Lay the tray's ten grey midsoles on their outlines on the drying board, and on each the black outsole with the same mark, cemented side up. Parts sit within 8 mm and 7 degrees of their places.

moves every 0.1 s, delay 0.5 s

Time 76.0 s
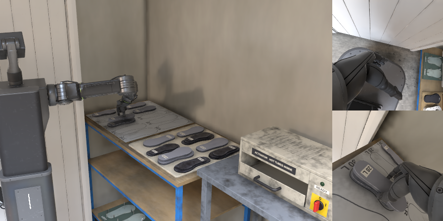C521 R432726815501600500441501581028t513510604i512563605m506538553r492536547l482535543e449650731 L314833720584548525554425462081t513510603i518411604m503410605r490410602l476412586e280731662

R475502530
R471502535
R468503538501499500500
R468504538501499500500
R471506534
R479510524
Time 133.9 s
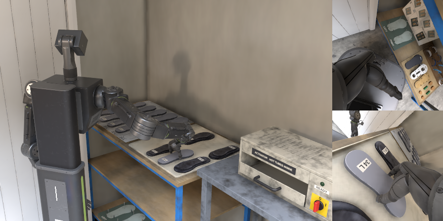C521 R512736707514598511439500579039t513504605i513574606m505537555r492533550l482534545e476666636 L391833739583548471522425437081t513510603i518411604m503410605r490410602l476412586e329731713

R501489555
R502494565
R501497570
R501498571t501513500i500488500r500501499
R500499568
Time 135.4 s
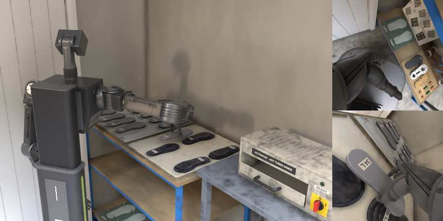C521 R514726754513599510439500579037t513506605i513572606m505538552r491536547l482535543e504660665 L391833739583548471522425438081t513510603i518411604m503410605r490410602l476412586e329731713

hold
R499499499
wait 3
Rt499513499i501487499r500501500
B499508499
B497523497
B495538496
B494549495
B494555494
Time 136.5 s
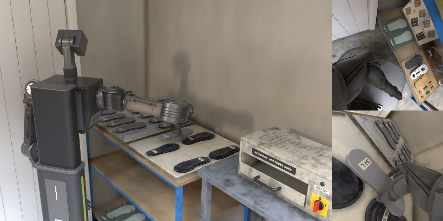C521 R514726755514598511439500579036t513506605i513572606m505538552r491536547l482535543e505660666 L391833739583548471522425437081t513510603i518411604m503410605r490410602l476412586e329731713

B494555494
B494549494
B495539495
B497525497
hold
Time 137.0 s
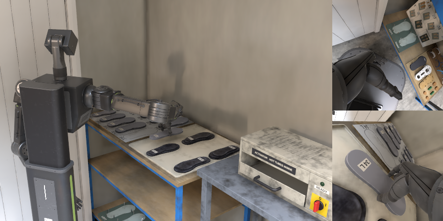C521 R500726756514598511440500580036t512506605i513571606m505538552r491536547l482535543e490660667 L377833741582548470521425437081t513510603i518411604m503410605r490410602l476412586e315731716

Rt502513500
hold
hold
hold
hold
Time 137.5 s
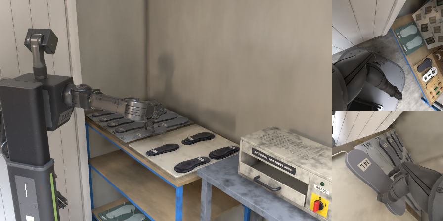C521 R477725758515598510441500581035t512506605i513571606m505538552r491536547l482535543e467660669 L354833746582548469519425437081t513510603i518411604m503410605r490410602l476412586e293731721

hold
hold
hold
hold
hold
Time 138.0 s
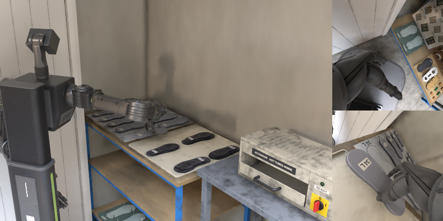C521 R478726758514598510441500581035t513506605i513571606m505538552r491536547l482535543e467660669 L355833746582548469520425437081t513510603i518411604m503410605r490410602l476412586e292731721

R494499507
R489500514
R482501524500499500500
R477502531
R472502537t500513499
R470502540500499500500
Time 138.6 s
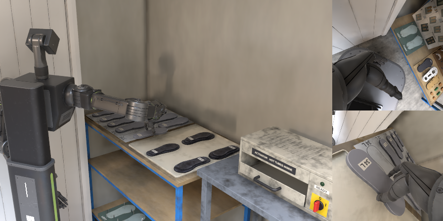C521 R478726758514598510441500581035t513507605i513571606m505538552r491536547l482535543e467660669 L355833746582548469520425437081t513510603i518411604m503410605r490410602l476412586e292731721

R470504539
R474506535
R481510525501499500500
R489513513
R494515505
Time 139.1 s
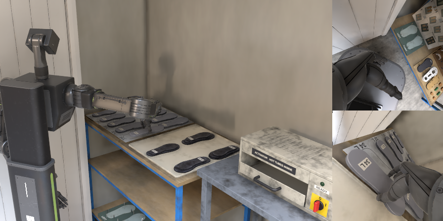C521 R472727767514598510441500580035t513507605i513571606m505538552r491536547l482535543e471660677 L355833746582548469520425437081t513510603i518411604m503410605r490410602l476412586e292731721

R497513501t500509499i501491499
R498510500t500503500i500497500
R499507500t500500501i500501500
Rt500499500
Rt500499500i500501500
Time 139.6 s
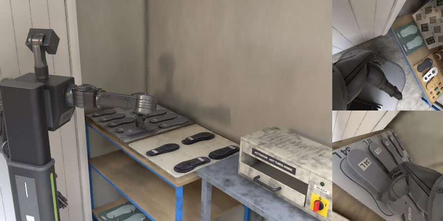C521 R463730780514599510440500580035t513507605i513571606m505538552r491536547l482535543e475660689 L355833746582548469520425437081t513510603i518411604m503410605r490410602l476412586e292731721

Rt500499500i500502500
R499499499t500495500i500506500m500500501r500500501l500500501
Rt500489499i500511500m500499505r500498503l500499503
Rt500491499i500510499m500498506r500497504l501498503
Ri500505499m500499506r500499504l500499503
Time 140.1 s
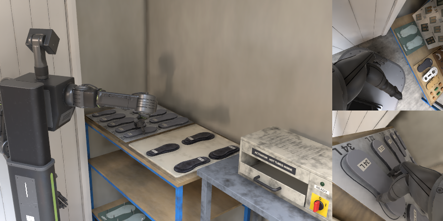C521 R463734780514599510440500580038t513505605i513573606m505538552r491536547l482535543e475660691 L355833746582548469520425437081t513510603i518411604m503410605r490410602l476412586e292731721

Ri500501500m500500505r500500502
Rr500500502l500500501
Rm500500502l501500501
Rr500500502l501500501
Rl500500501
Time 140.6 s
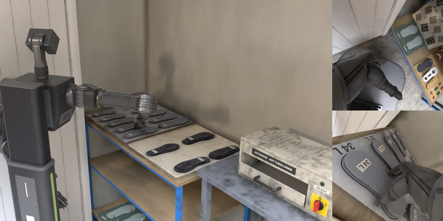C521 R463735780514598511439500580053t513495604i513584605m505537557r492534550l482534545e475660691 L355833746582548469520425437081t513510603i518411604m503410605r490410602l476412586e292731721

Rr500500502l500500501
Rl500500501
Rl500500501
Rr500500501l500500501
R499497500
R499494500
R499489500l501500501
R499485499
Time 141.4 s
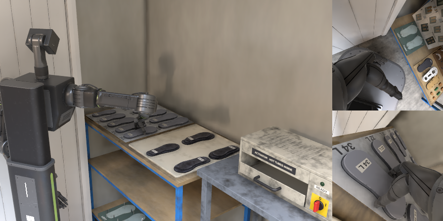C521 R463735780514598511440500580055t513493604i513585605m505536562r492534555l482533549e475660691 L355833746582548469520425437081t513510603i518411604m503410605r490410602l476412586e292731721

R499485499
hold
hold
hold
hold
hold
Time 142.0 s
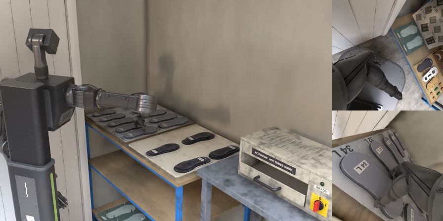C521 R463731780514598511439500580055t513493604i513585605m505536562r492534556l482533550e475660690 L355833746582548469520425437081t513510603i518411604m503410605r490410602l476412586e292731721

Rt500499500i500501500
Rt500498500i500502499
Rt500497499i500503499
Rt500497499i500504499
hold
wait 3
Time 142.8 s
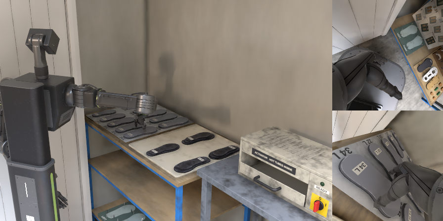C521 R463730780514598511440500580056t513492604i513585605m505536562r492534556l482533550e475660689 L355833746582548469520425437081t513510603i518411604m503410605r490410602l476412586e292731721

R500494499t500507502i500498501
R501489496t500510499i500492501
R507487486i500489497
R514489475t500505496i500489492
R522493463500500501500t500504494i500496493
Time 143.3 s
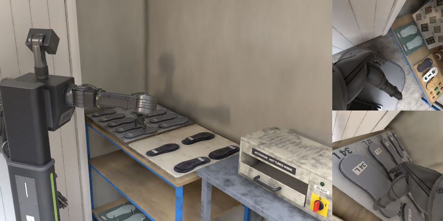C521 R463730780514598511440500580061t513489603i513589604m505536562r492534556l482533550e475660690 L355833746582548469520425437081t513510603i518411604m503410605r490410602l476412586e292731721

R528496453t500504495i500499495e483502459
R532498446499499502500t500505499i500498500e481504457
R534499443t500501498i500499499
R535499442499499502500
R535499441499500502500i500501499
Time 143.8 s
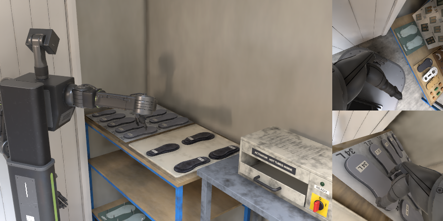C521 R465727777514598511440500580043t513500602i513575603m505536562r492534556l482533550e474659685 L355833746582548469520425437081t513510603i518411604m503410605r490410602l476412586e292731721

R535500441499500502500
R535500441
R532499446499500501500
R528499453499500501500e488506486
R522499464
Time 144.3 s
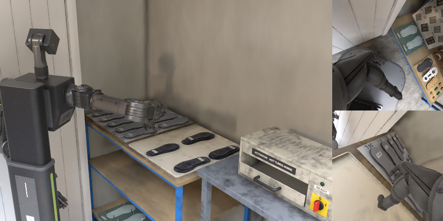C521 R479726754511599510439499579038t513504597i513574598m505536562r492534556l482533550e466660668 L355833746582548469520425437081t513510603i518411604m503410605r490410602l476412586e292731721

R516500474
R509500485
R504500493499500500500
R501499497
hold
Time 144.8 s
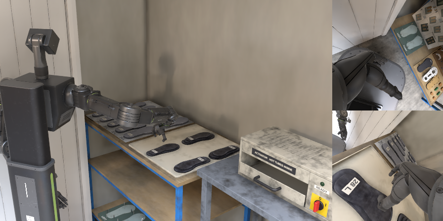C521 R492725732509599510439497579039t513504596i513574597m505536562r492534556l482533550e459662658 L355833746582548469520425437081t513510603i518411604m503410605r490410602l476412586e292731721

hold
hold
R499507500
R499514501
R499519501
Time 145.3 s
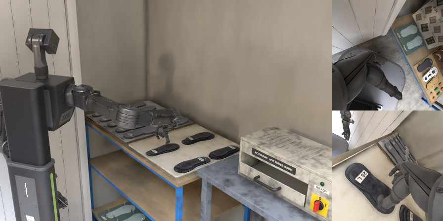C521 R495726727509599510439498579039t513504596i513574597m505536562r492534556l482533550e458663657 L355833746582548469520425437081t513510603i518411604m503410605r490410602l476412586e292731722

R499520501
R499519500
R499518500
R499516500
R499513500t500503497i500498497
R499509500t500505494i500495494
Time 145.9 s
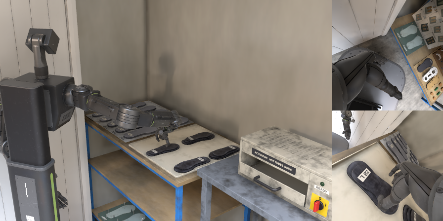C521 R495730727509599509439498579039t513504596i513574597m505536562r492534556l482533550e458663658 L355833746582548469520425437081t513510603i518411604m503410605r490410602l476412586e292731722

R499507500t500505495
R499506500t500504497i500498498
R499505500t500503500i500498501
R499504500t500505500i501494500m500500499r500500498l500500499
Ri501492500m500500498l500500498
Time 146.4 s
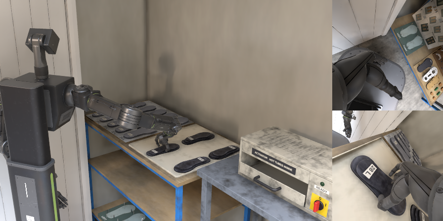C521 R495737727509599509439498579036t513506595i513573596m505536562r492534556l482533550e460664659 L355833746582548469520425437081t513510603i518411604m503410605r490410602l476412586e292731722

Rt501506500i501492499m500500497r500500497
Rt501507500i501492499m500500497l500500498
Rt501508499i501491498m500500497r500500498l500500498
Rm500500497r500500498
Rt501509499i501490499r500500498l500500498
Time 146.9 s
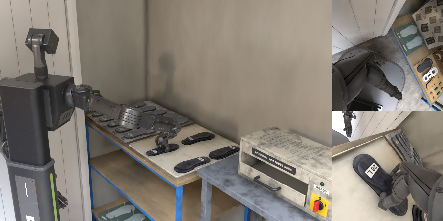C521 R495738727509599509439498579032t512509591i513571593m505536561r492534555l482533549e460664660 L355833746582548469520425437081t513510603i518411604m503410605r490410602l476412586e292731722

hold
Rt501509499i501488498m500501498r500500498l500501498
R499501501t502510499i502487498
hold
R499500501m500501498r500501498l500501499
R499499501
hold
R499498500
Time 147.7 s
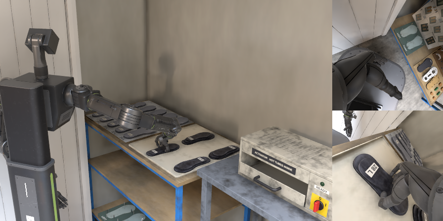C521 R495738727509599509439498579030t512511591i512570592m505537555r492534550l482534545e460664660 L355833746582548469520425437081t513510603i518411604m503410605r490410602l476412586e292731722

R499497500
R499495500t500511498r500501499l500500499
R499492500
R499488500
R499484500
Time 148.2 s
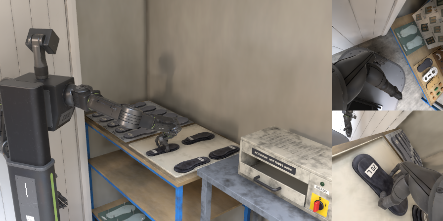C521 R495738727509599509439498579031t513510591i513569593m505538553r492535548l482535543e460664660 L355833746582548469520425437081t513510603i518411604m503410605r490410602l476412586e292731722

R497478504
R493472509
R484473520
R474480534
R465488546
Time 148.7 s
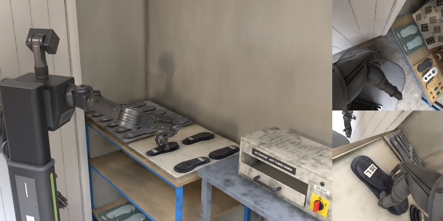C521 R495735727509599509439498579030t513511592i513569593m505538553r492536547l481535543e459664659 L355833746582548469520425437081t513510603i518411604m503410605r490410602l476412586e292731722

R459494554
R456497557500500501500
R454497559e520498529
R454498559e521499533
R454497559501501500500
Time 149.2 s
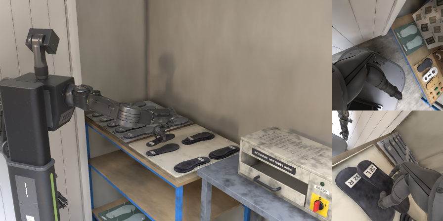C521 R490727734509599509439498579030t513511591i513569593m505538553r492536547l481535542e459662658 L355833746582548469520425437081t513510603i518411604m503410605r490410602l476412586e292731722

R454497559
R453497559
R453498559
R453498559
R454498559
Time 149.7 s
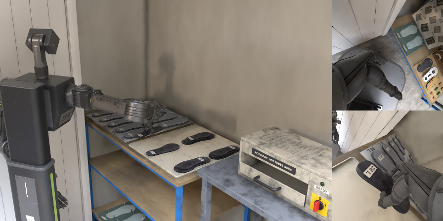C521 R473726757508599508439499579030t513511591i513569593m505538553r492536547l481535542e466660667 L355833746582548469520425437081t513510603i518411604m503410605r490410602l476412586e292731722

R454498559
R454498559e507499569
R454498558501501500500
R456497555
R460497550
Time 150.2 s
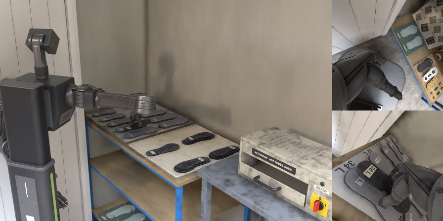C521 R457725778509599508440499580030t513511591i513569593m505538553r492536547l481535542e474659687 L355833746582548469520425437081t513510603i518411604m503410605r490410602l476412586e292731721

R467498541
R475498531
R484498520
R491499511
hold
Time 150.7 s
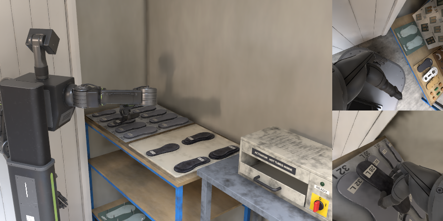C521 R440725801509599508440499580030t513511591i513569593m505538553r492536547l481535542e477659714 L355833746582548469520425437081t513510603i518411604m503410605r490410602l476412586e292731721

R498499501
hold
hold
R493499506
R487499514
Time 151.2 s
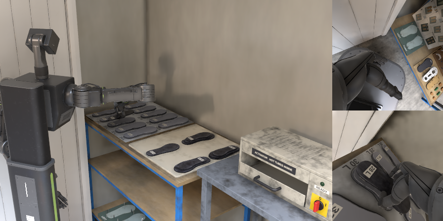C521 R430724814509599508440498580030t513511591i513569593m505538553r492536547l481535542e474660729 L355833746582548469520425437081t513510603i518411604m503410605r490410602l476412586e292731721

R480500524500499500500e489498531
R475500532
R470499538
R467500540500499500500
R470506536
R475514529501499500500
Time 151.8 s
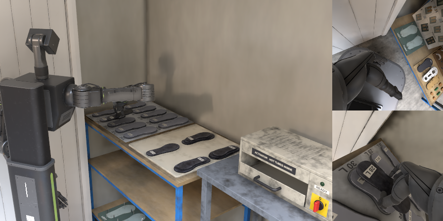C521 R428724816509599509440498580030t513511591i513569593m505538553r492536547l481535542e473660731 L355833746582548469520425437081t513510603i518411604m503410605r490410602l476412586e292731721

R484518518
R491520509501499499500
R496518503
R499515500t500508499i501491498
R499510500t500503500i500497500
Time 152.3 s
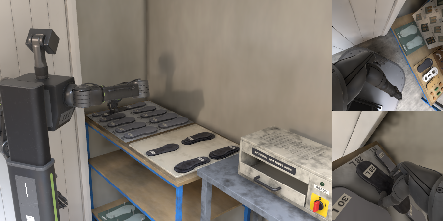C521 R417726831508599508439499579030t513511591i513569593m505538553r492536547l481535542e466661747 L355833746582548469520425437081t513510603i518411604m503410605r490410602l476412586e292731721

R499507499t500499500i500500501
Ri500501502
R499500499t499498500i500502503
R500498499t500497502i500503504
R500497499t500494505i500507507m500500501r500500501l500500501
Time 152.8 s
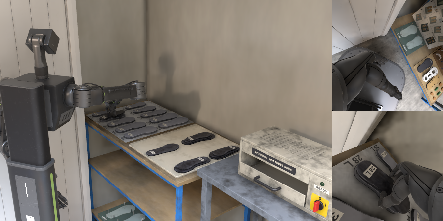C521 R414733835509599509438499579030t513511592i513569593m505538553r492536547l481535542e462665753 L355833746582548469520425437081t513510603i518411604m503410605r490410602l476412586e292731721

R500496500t500491508i501506508m500499504r500498503
R499496500i500506504m500500505r500499505l501498504
R499496499t500497503i500500499m500500505r500499503l501498505
R499496499t500500501m500500505r500500502
Rm500499504r500500502
